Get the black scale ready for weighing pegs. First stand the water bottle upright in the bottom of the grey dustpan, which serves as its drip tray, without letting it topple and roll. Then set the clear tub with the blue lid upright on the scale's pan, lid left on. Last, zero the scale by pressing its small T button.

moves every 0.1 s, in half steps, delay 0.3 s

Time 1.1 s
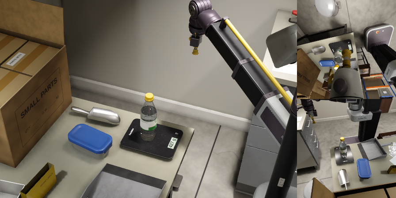C541 R552746603500600500594500466040e563705582

hold
R493502492
R478506481
R459512465
R441518451
R430520439
R425522435
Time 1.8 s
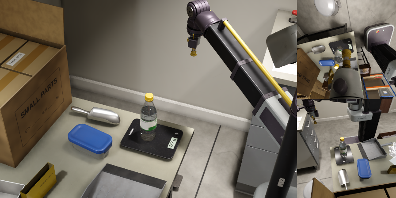C541 R549747601500600500594500466040e562705581

R425524435
R424526436
R424528436
R427530435
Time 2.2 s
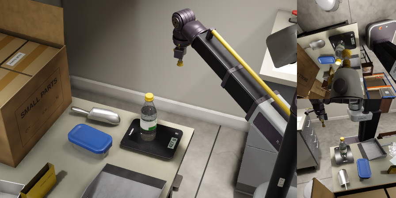C541 R535751589500600500594500466040e551709571

R431530440
R439532448
R453532459
R470530474
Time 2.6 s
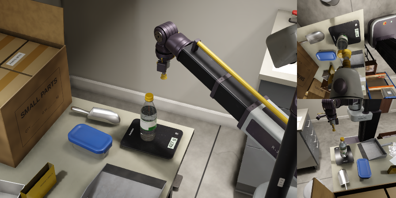C541 R520757576500600500594500466040e537714559

R486518487
R495508496
hold
hold
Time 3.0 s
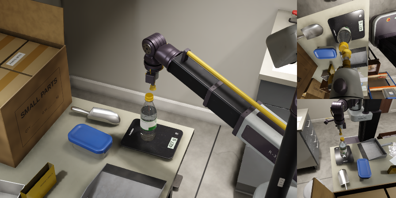C541 R511764568500600500594500466040e529720552

R500500500500500500460
R497504501
R496508500
R496512500
R496512500
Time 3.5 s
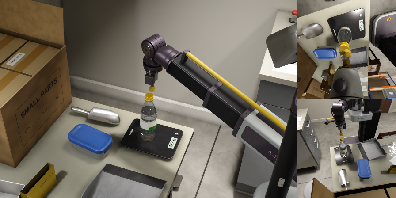C541 R511764568500600500594500466040e528720551

R496510500
R494510499
R494510499
R494510499
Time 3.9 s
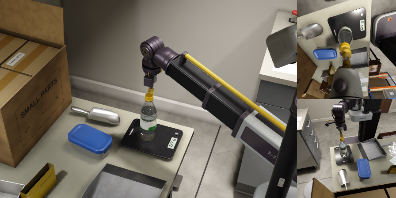C541 R510767568500600500594500466000e528722551

R496510500
R498510499
R500510500
R502512501
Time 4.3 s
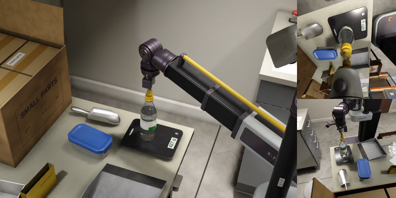C541 R508769568500600500594500466000e526724551

R500500500
hold
hold
hold
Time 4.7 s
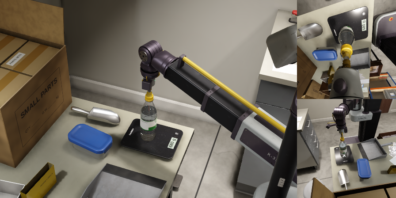C541 R508770568500600500594500466000e526726551

hold
hold
R500496500
R500484496
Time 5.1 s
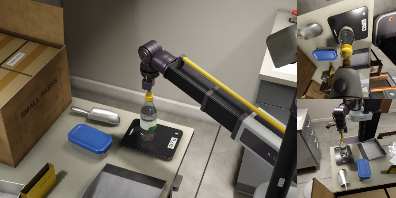C541 R508770568500600500594500466000e526726551

R497470488
R490462462
R482462436
R478470413
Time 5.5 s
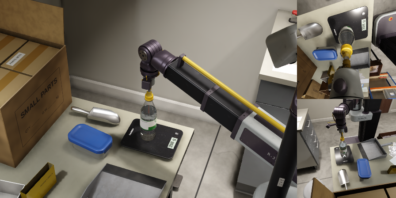C541 R508769567500600500594500466000e526725551

R474478403
R471486399
R470490397
R470494397
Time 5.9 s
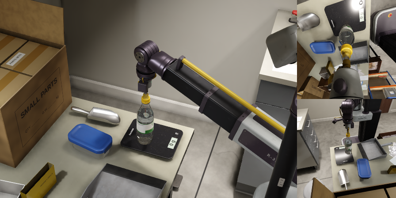C541 R504762554500600500594500466000e524719540

R470496397
R472498397
R472500397
R470504397
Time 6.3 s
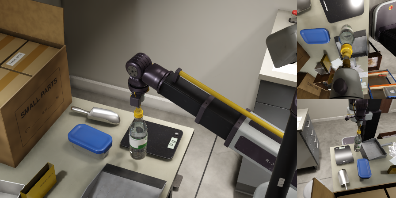C541 R498761533500600500594500466000e519718522

R471510399
R472522402
R475532410
R482542436
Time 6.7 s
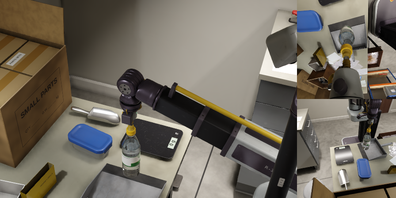C541 R492762512500600500594500466000e515719504

R491544464
R497536488
R499524497
R500510500
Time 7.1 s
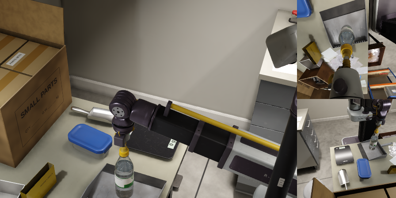C541 R488769496500600500594500466000e511724489

hold
hold
R501504503500500500530
hold
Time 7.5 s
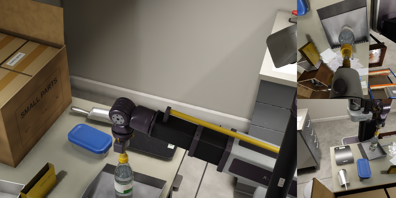C541 R487774495500600500594500466000e511729487

hold
hold
hold
R500500500
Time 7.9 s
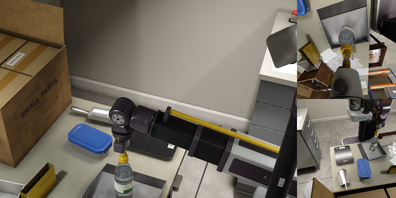C541 R487774495500600500594500466040e511729487

R499490502
R498470504
R489464519
R474480545
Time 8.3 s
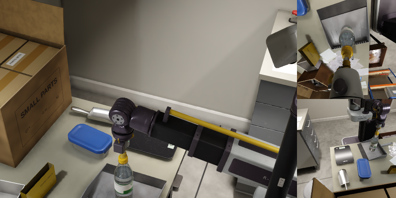C541 R487774495500600500594500466040e511730487

R460506569
R450528585
R446542587
R446552587
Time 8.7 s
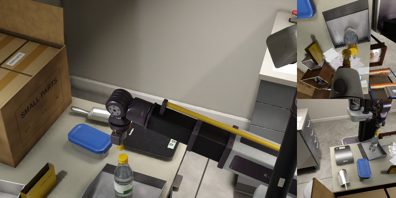C541 R484769501500600500594500466040e508725491

R449556586
R450558585
R450560585
R450562585
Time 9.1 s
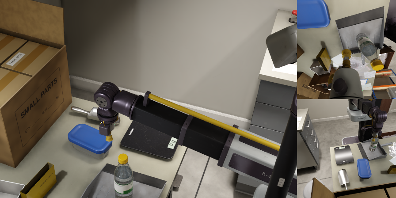C541 R473778519500600500594500466040e497731507

R451562583
R452564581
R454566576
R460566569
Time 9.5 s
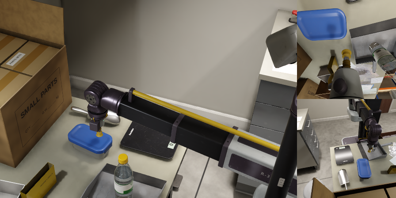C541 R463791536500600500594500466040e486742522

R467560553
R479546534
R492530516
R497514505
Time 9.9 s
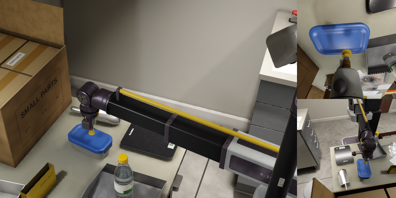C541 R454804551500600500594500466040e476754537

hold
hold
hold
hold
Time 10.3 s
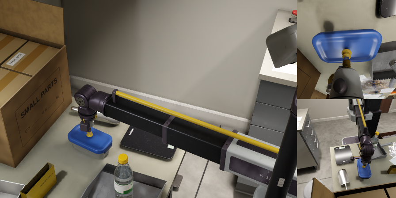C541 R452810554500600500594500466040e473760542

R500500500500500500460
R502504501
R502508501
R503510499
R501512498
R501512498
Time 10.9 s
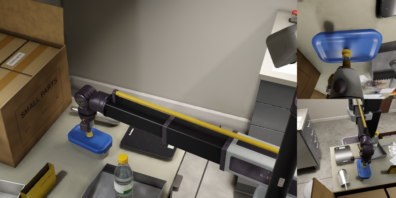C541 R452810554500600500594500466000e473760541

R500512500
R500512500
R500512500
R500500500
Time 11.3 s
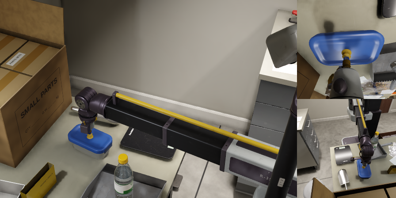C541 R452812554500600500594500466000e474762541

hold
hold
hold
hold
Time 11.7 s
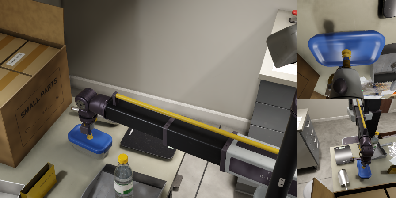C541 R452813554500600500594500466000e474763541

hold
R502484501
R506468501500498500500
R523452507500484500500
R541446511500468500500
R563450517500452500500
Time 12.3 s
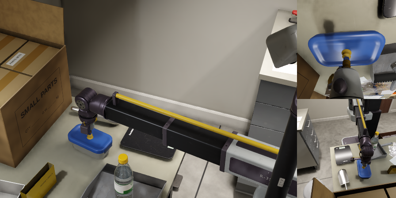C541 R452811554500600500594500466000e474761541

R575462519500440500500
R585472522500432500500
R585480522500430500500
R587486522500428500500
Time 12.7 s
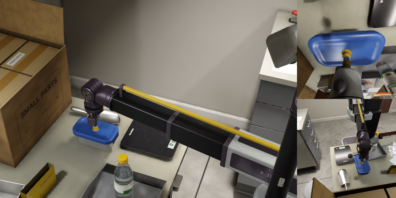C541 R462802557500600500600500491000e485752544

R587490522500430500500
R587494522501430498500
R587498522501430498500
R586504524500430500500
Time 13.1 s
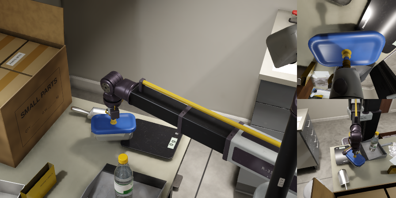C541 R477798560500600500594500533000e497750546

R584510523500430500500
R573524520500430500500
R557536515500432500500
R536542509500442500500
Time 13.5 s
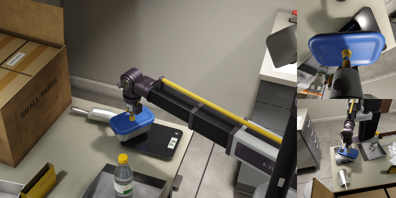C541 R495798565500600500568500574000e514750549

R518538504501456498500
R504530500501476498500
R500520500500490500500
R500508500
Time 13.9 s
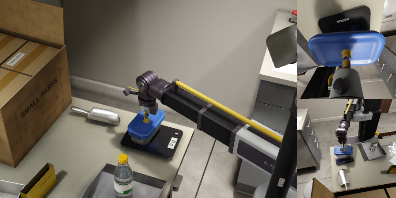C541 R507804568500600499528501596000e525755552

hold
hold
R500504500500500500530
hold
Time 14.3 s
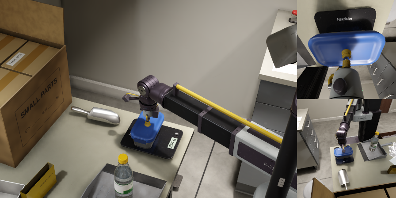C541 R508808569500600500517500599000e526759552

hold
hold
R500500500
hold
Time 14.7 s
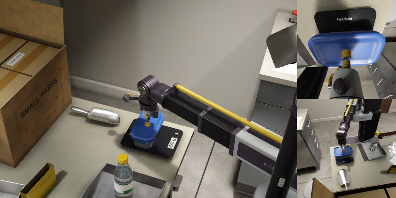C541 R508809569500600500517500599000e526759552

R502492501
R508478502
R529470505
R556474507
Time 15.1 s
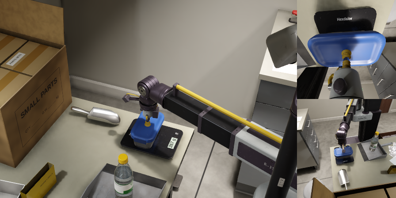C541 R508809569500600500517500599040e526759552

R581486513
R595496515
R593514514
R585536513
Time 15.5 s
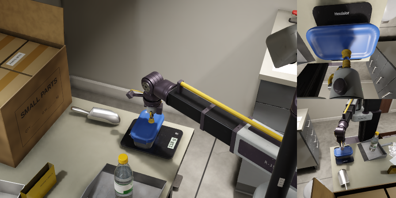C541 R513804569500600500517500599040e531755552

R568556511
R545566509
R522564504
R510552503
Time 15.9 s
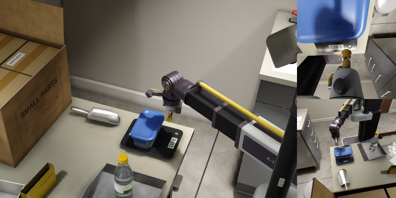C541 R531807572500600500517500599040e548757553

R504532500
R500514500
hold
hold
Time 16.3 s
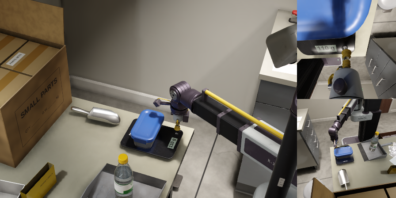C541 R538819573500600500517500599040e553768554

hold
R500502500
R500506500
R500510500
R500510500
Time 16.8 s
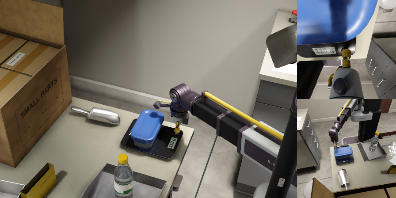C541 R538821573500600500517500599040e553769554

R500510500
R500512500
R500512500
R500512500
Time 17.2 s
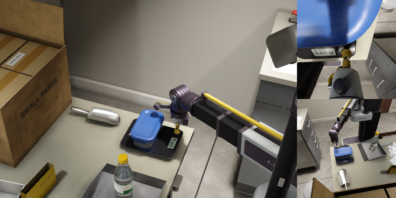C541 R538823573500600500517500599040e553771554

R500512500
R500512500
R500514500
R500516500
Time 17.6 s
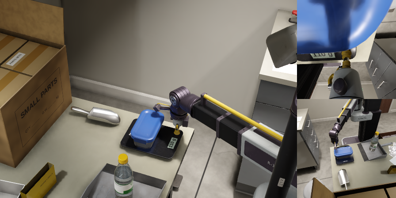C541 R538825574500600500517500599040e553773554

R500516500
R500500500
hold
hold
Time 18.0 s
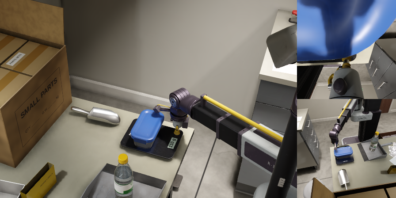C541 R538826574500600500517500599040e553774554

hold
hold
hold
R500482500
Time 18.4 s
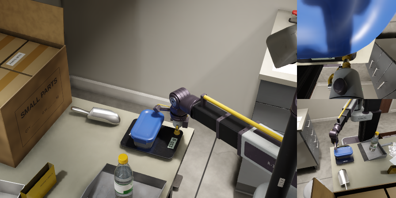C541 R538826574500600500517500599040e553774554

R500458500
R501428498
R502406496
R506394492
R513394486
R522402473
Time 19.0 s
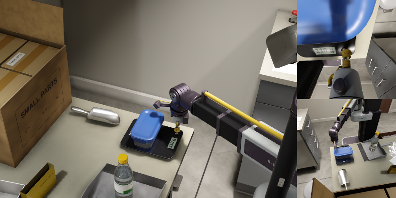C541 R538818574500600500517500599040e553767554

R529414463
R532432458
R529448463
R523464471
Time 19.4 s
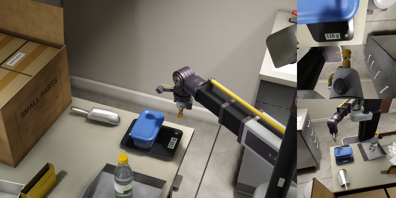C541 R540797571500600500517500599040e556749551

R517474479
R510486489
hold
hold
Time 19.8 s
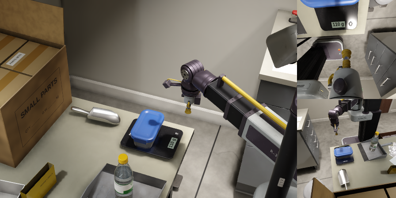C541 R546785563500600500517500599040e562739543

hold
hold
hold
hold
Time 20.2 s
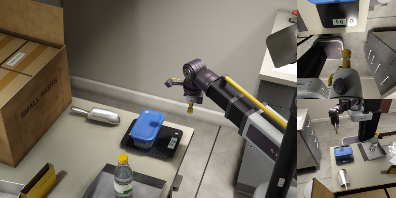C541 R547784562500600500517500599040e562738542

hold
hold
hold
hold
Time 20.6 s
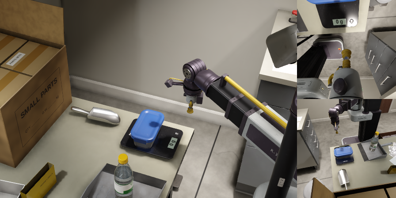C541 R547784562500600500517500599040e562738542

hold
hold
hold
hold
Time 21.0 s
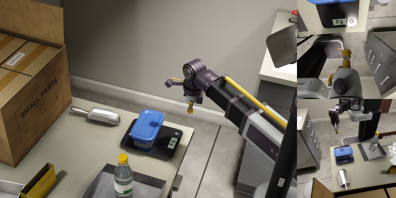C541 R547784562500600500517500599040e562738542

done
